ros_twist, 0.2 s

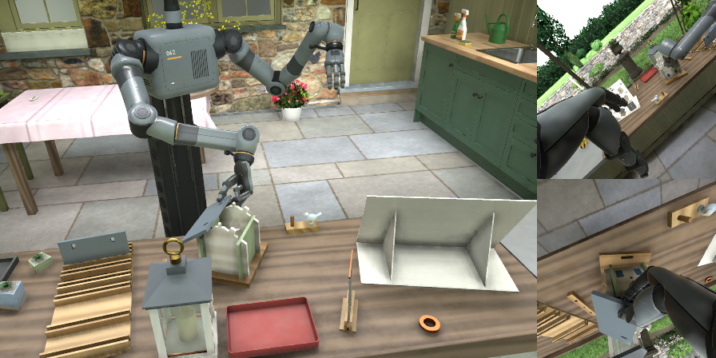R 641 -204 989, 16 -95 -28, 45 32 -83, 3, tips 17 36 124, 24 55 125, 6 55 124, -14 43 56. L 503 401 1205, 17 -14 -98, -74 63 -22, 96, tips 17 13 122, 29 -106 123, 6 -107 125, -18 -107 121. Base. Camera 1585 -753 1640, -70 54 -47, 62 78 -3

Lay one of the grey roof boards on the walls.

right_twist: {linear: {x: 0.005, y: 0.006, z: -0.017}, angular: {x: 0.00, y: 0.00, z: 0.00}}
right_gripper: {position: 0.000}
right_thumb: {thumb_x: 0.000, thumb_y: 0.000, thumb_z: 0.000}
right_index: {index_x: 0.000, index_y: 0.000, index_z: 0.000}
right_middle: {middle_x: 0.000, middle_y: 0.000, middle_z: 0.000}
right_ring: {ring_x: 0.000, ring_y: 0.000, ring_z: 0.000}
left_twist: {linear: {x: 0.000, y: 0.000, z: 0.000}, angular: {x: 0.00, y: 0.00, z: 0.00}}
left_gripper: {position: 0.096}
left_thumb: {thumb_x: 0.000, thumb_y: 0.000, thumb_z: 0.000}
left_index: {index_x: 0.000, index_y: 0.000, index_z: 0.000}
left_middle: {middle_x: 0.000, middle_y: 0.000, middle_z: 0.000}
left_ring: {ring_x: 0.000, ring_y: 0.000, ring_z: 0.000}
cmd_vel: {linear: {x: 0.000, y: 0.000}, angular: {z: 0.00}}
